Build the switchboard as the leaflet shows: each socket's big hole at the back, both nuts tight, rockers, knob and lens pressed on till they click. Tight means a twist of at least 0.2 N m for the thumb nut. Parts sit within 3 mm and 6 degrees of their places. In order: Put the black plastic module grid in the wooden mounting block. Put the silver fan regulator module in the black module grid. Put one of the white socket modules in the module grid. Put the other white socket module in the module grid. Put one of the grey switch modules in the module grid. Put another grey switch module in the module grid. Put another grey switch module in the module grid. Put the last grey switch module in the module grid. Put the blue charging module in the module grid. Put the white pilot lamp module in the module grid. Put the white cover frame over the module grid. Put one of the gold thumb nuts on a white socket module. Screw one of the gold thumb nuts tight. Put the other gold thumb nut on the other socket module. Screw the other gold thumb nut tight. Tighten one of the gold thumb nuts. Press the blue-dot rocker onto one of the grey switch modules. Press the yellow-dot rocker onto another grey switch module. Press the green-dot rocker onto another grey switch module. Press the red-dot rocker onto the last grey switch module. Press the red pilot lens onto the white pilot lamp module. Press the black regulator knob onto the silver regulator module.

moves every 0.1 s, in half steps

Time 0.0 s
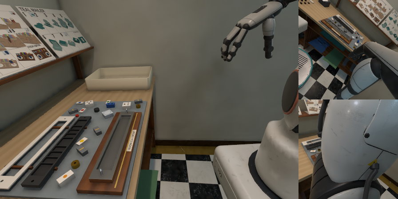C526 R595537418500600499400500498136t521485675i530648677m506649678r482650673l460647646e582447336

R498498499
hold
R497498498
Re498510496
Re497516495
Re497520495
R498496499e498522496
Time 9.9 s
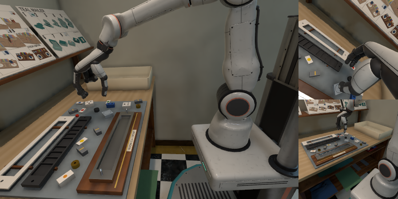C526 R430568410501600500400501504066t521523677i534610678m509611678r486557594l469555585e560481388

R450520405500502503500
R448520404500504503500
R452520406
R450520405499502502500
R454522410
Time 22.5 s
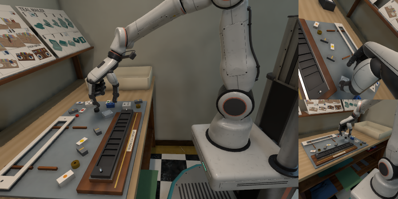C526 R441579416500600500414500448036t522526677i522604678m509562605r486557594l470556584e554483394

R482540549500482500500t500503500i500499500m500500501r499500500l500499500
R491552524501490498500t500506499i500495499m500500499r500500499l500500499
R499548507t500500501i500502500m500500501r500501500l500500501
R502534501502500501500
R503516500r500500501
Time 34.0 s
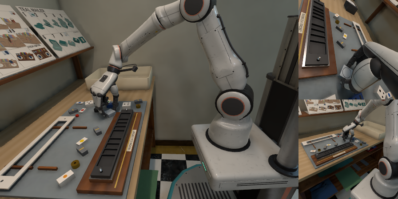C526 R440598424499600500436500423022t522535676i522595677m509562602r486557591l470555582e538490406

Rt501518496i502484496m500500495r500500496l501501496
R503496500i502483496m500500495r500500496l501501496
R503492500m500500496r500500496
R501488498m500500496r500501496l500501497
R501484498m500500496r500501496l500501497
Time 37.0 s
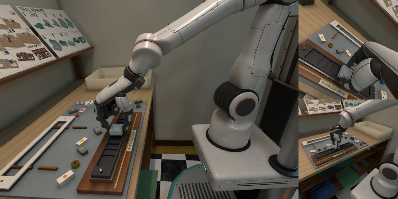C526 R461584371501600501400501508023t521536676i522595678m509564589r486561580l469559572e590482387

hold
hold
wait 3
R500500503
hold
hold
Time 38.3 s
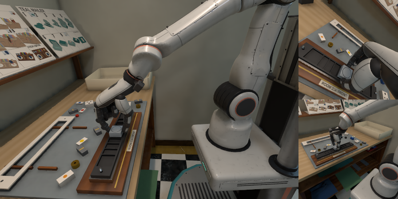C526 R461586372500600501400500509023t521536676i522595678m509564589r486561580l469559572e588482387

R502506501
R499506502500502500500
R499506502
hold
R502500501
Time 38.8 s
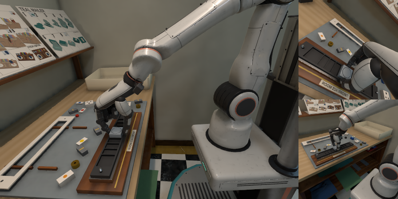C526 R461588372500600501400500510023t521536676i522595678m509564589r486561580l469559572e587482387

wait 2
Rt501514497i501488497
Rt500505499i500496499
Rt500499500i500501500
R500500500t500499500
Rt500498500i500501500
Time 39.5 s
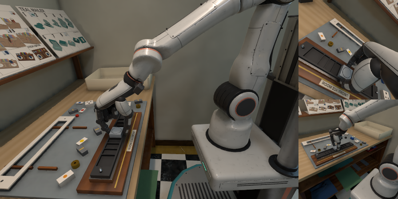C526 R461588372500600501400500510025t521534676i522597678m509564589r486561580l469559572e587482387

Rt500498500i500502500
Rt500495500i500505500m500499502r500499502l500499502
Ri500505500m500499508
Rt500498500m500497510r500497508l500499506
Rm500499510r500498506l501499504
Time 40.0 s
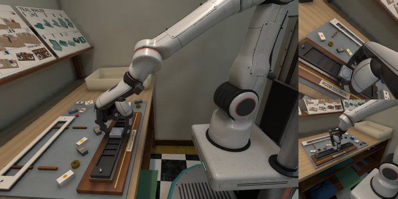C526 R461588372500600501400500510032t521529676i522602678m509563595r486560582l468558574e587482387

R502496501i500501500m500500507l501498508
R502480501m500501505r500500503
R501460506l501499505
R500456536500498500500r500500503
R499462566500496500500r500500503
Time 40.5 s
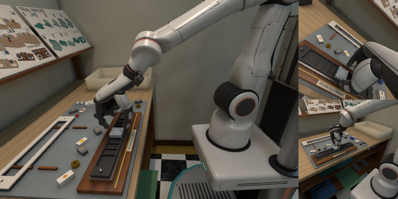C526 R461582375500600501400500509032t521529676i522604678m509562605r486558590l470555584e591483387

R500478591500496500500r500500503
R500492604500496500500
R499498611500494500500r500499502
R500500610501494498500
R500502610501494498500
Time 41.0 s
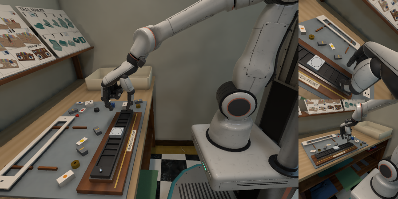C526 R460579402500600500400500504032t521529676i522604678m509562605r486557594l470555584e588482380

R499500608
R499500611503496500500
R499500608503494500500
R500504604503494500500
R500512597502496501500
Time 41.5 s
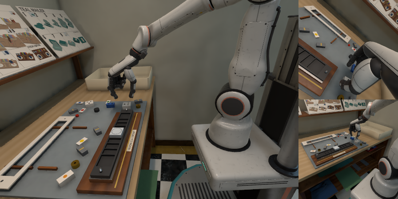C526 R460579428500600499400500499032t521529676i522604678m509562605r486557594l470555584e574481384

R502532572502498501500
R501550544503498500500
R500552516
R500544503
R501524498
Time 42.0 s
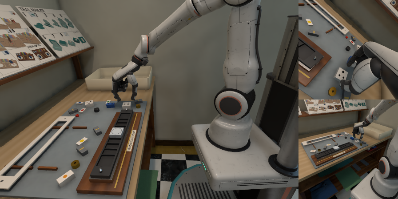C526 R459589442500600499400500497032t521529676i522604678m509562605r486557594l470555584e565481391

hold
hold
hold
hold
R502498497
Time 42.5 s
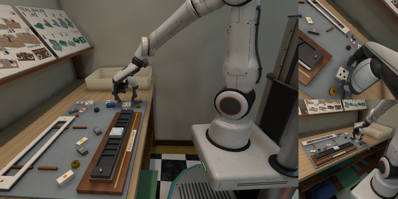C526 R460591442500600500400500497032t521529676i522604678m509562605r486557594l470555584e565481391

hold
hold
hold
R498512499498500499500
R498524499
R500528500
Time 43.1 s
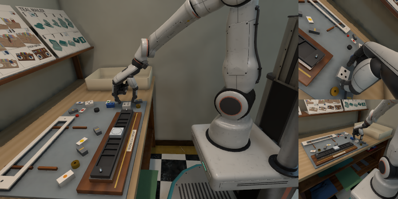C526 R459594442501600500400501497032t521529676i522604678m509562605r486557594l470555584e564481392

R503524500
R503516500
R501510498
hold
R500500500
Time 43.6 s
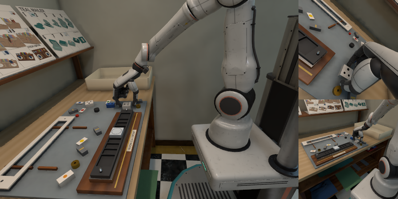C526 R460598442501600499400501497032t521529676i522604678m509562605r486557594l470555584e562481393

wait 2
Rt501502500i500498500
Rt501505500i500496500
Rt500504500
Rt500504500i500496500
Rt500503500i500496500
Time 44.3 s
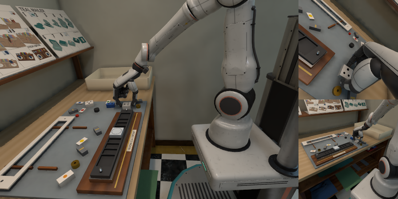C526 R460598442501600500400500497026t522534676i522600678m509562605r486557594l470555584e562481393

Rt500503500i500496500
Rt500499500i499500500
Rt500506499i500494499m499500499r500501498l500500499
Rt501513497i502487497m500499495r500500496l501501497
Rt501518496i502482496r500500496l501501496
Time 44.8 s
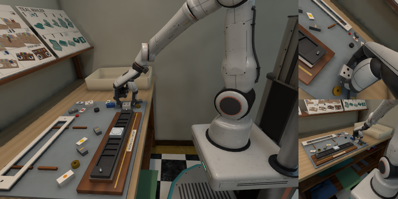C526 R460598442500600500400500497021t522537676i522597678m509562602r486557591l470556582e562481393

Rm500500495r500500496l501501496
R501496498t501518496i502482496m500500495r500500496l501501497
R501490498m500500496r500500496l501501497
R500486500m500500496r500501496l500501497
R500482500m500500496r500501496l500501497
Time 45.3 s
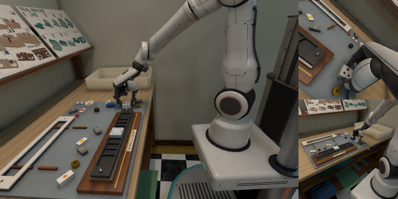C526 R460596442500600500400500497021t521537676i522596678m509562594r486558585l470558576e563481393

R500476500m500500496r500501496l500501497
R501470498m500501496r499501496l500501497
R503464500
R501454498m500502498r499502498
R500444487
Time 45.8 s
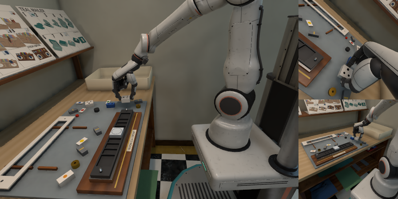C526 R460588442500600500400500497022t521537676i522596678m509563590r486559580l469559573e566481390

R499442469
R498458438498502499500r500502499l500500499
R499480410
R499494398500502500500
R499498395500504500500
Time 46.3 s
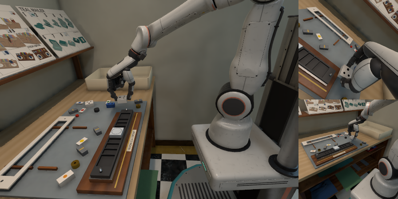C526 R459579420501600500400501499022t521537676i522596678m509564589r486561579l469559572e577481382

R499498395499504502500
R499498398499502502500
R499498395497502500500
R497500394497504500500
R499500395
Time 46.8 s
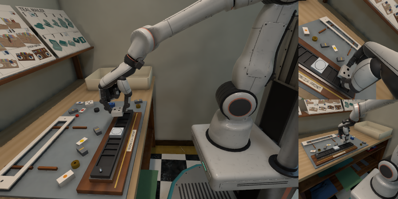C526 R459579392500600501400500503022t521537676i522596678m509564589r486561579l469559572e588482382

R499498395497502500500
R499498395497504500500
R500500393497504500500
R499500395497504500500
R499500395
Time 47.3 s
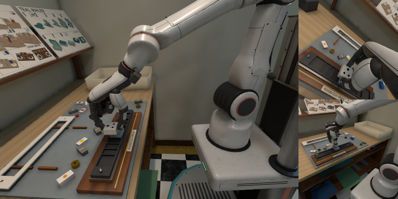C526 R459579363500600501400500506022t521537676i522596678m509564589r486561579l469559572e588482388

R497500396497502498500
R499502400497504498500
R498508415
R501516434497502500500
R500524464
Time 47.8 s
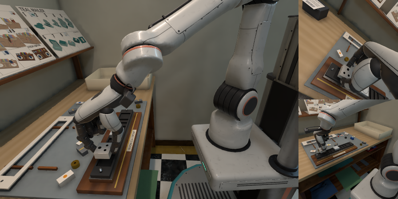C526 R458581340500600501400500509022t521537676i522596678m509564589r486561579l469559572e578481388

R500528490
R500518503
R502506504
hold
hold
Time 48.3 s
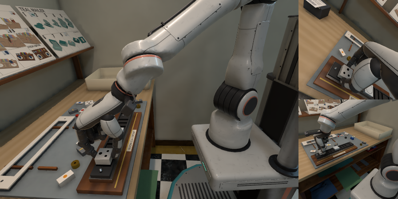C526 R458585340500600500400500509022t521537676i522596678m509564589r486561579l469559572e576481387

hold
hold
R500498503
hold
R500498503
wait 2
R500504503
R500506503500500503500
R500508503
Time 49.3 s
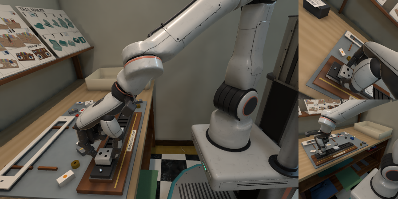C526 R458585340499600500400499509022t521537676i522596678m509564589r486561579l469559572e576481387

R502506501
R502506501
R502504501
R502506501
R502508501
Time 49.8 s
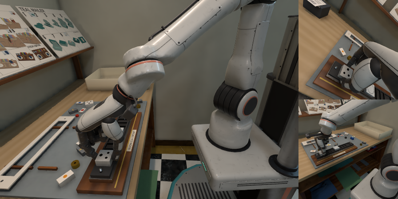C526 R458587340499600500400499509022t521537676i522596678m509564589r486561579l469559572e575481387

R502506501
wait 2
Rt501509498i501491498
Rt500499500i500499500
Ri500501500
R499500502t500499500i500502500
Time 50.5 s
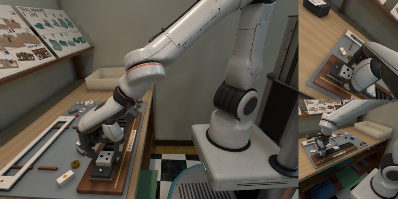C526 R458588340499600500400499509025t521535676i521597678m509564589r486561579l469559572e575481387

Rt500499500i500502500
Rt500498500i500502500
Rt500495500i500505500m500499506r500498505l501498505
Rt500495500m500499508l500498504
Rt500497500m500500508r500497509l501498508
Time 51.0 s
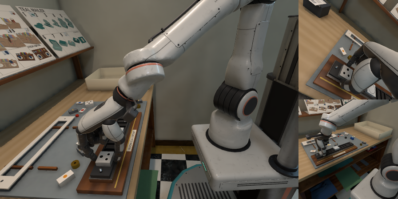C526 R458588340499600500400499509030t521531676i521602678m509563593r486560582l469558575e575481386

Rm499500508r500499506l501499505
R502488501m499499507r500500505l501500504
R502468501m500500503r500500503l500500502
R492454519m500500503r500500503l500500502
R479456550500494500500l501500502
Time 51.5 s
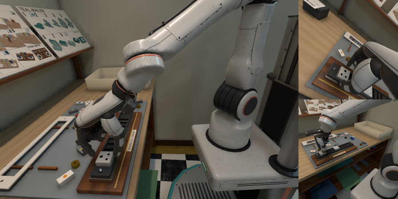C526 R458582341499600500400499509033t521529676i522604678m509562603r486558591l469556582e577481388

R464470578498490499500r500499502l501500502
R456486595500490500500m500500501l501499502
R452496600500490500500
R453498603502488501500
R454500604502488501500
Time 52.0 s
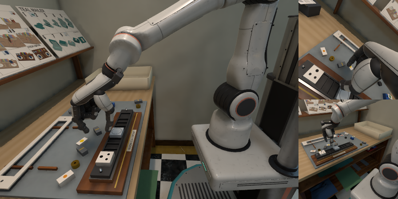C526 R446579366500600499400500498033t521529676i522604678m509562605r486557594l470555585e575481385

R454500601502488501500
R453500603502488501500
R455500602502488501500
R455500602502488501500
R454498601503488502500
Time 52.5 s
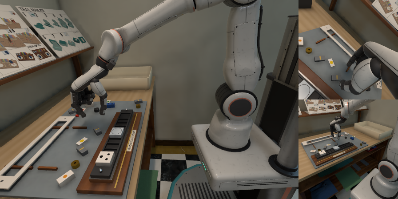C526 R434579390501600499401500487033t521529676i522604678m509562605r486557594l470555585e561481387

R454498601503488502500
R454500601502488501500
R455500599500490500500
R455500599502490501500
R454498601502488501500
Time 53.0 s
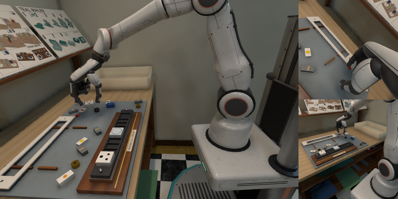C526 R419579420501600500403501475033t521529676i522604678m509562605r486557594l470555585e542487397

R454498601500488503500
R455500599500488503500
R457504596502490501500
R467520578502492501500
R478540551502494501500
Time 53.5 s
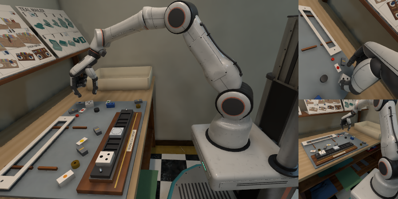C526 R407581446501600500407501464033t521529676i522604678m509562605r486557594l470555585e524500413

R489550527
R495548509
R500534500
R502514497
hold
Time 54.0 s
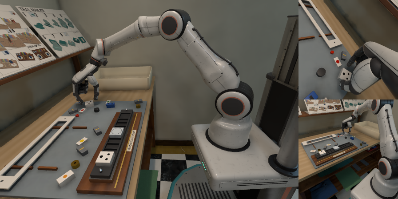C526 R405591450501600500407501463033t521529676i522604678m509562605r486557594l470555585e521504416

hold
hold
hold
hold
R501496496
hold
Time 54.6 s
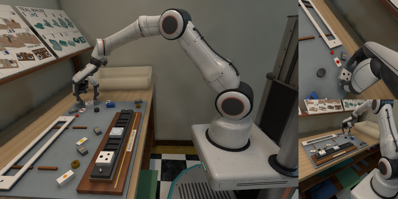C526 R405591450500600500407500463033t521529676i522604678m509562605r486557594l470555585e521504416

R502498497
hold
hold
R503508500499500502500
R503518500
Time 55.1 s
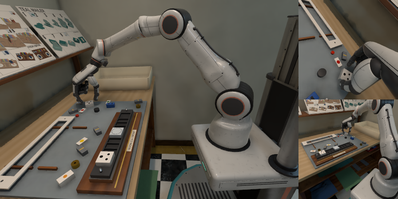C526 R406593449500600500407500463033t521529676i522604678m509562605r486557594l470555585e521503416

R503524500
R501520498
R501516498
R501510498
hold
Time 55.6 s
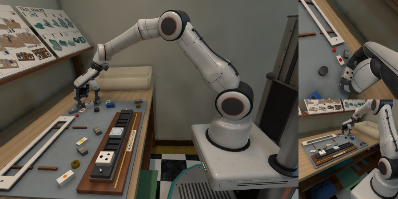C526 R405597449500600500407500463033t521529676i522604678m509562605r486557594l470555585e520505417

R503500500
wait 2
Rt500502500i500497500
Rt500505500i500495500
Ri500495500
Rt500504500i499494500
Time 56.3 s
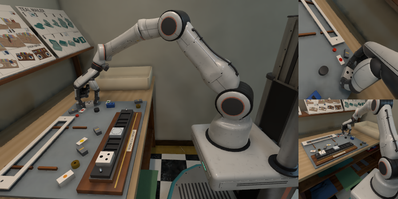C526 R406598450500600500407500463026t521534676i522600678m509562605r486557594l470555585e520505417

Rt500503500i499494500
Rt500503500i500494500
Ri500495499
R501494498t501509498i502489497m500500497r500501497l500501497
R501490498t501516496i502483495m500499495r500500496l501500496
